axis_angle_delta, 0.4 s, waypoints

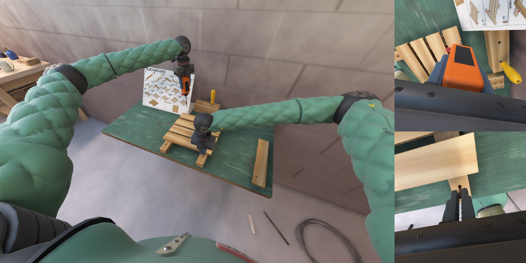R 546 63 74, 0 -1 -100, -21 -98 1, 6. L 883 230 264, 0 -1 -100, 73 -68 1, 42. Base. Head 11 45. Camera 146 18 647, 68 13 -72, 18 -98 0

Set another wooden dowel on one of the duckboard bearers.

right position: -0.1 0.1 -1.9; rotation: 0.44 -0.90 -0.05 0.1; gripper: 0.0
left position: 0.0 0.0 0.1; gripper: 3.2
base: 0.0 0.0 0.0
head: -0.1 0.0
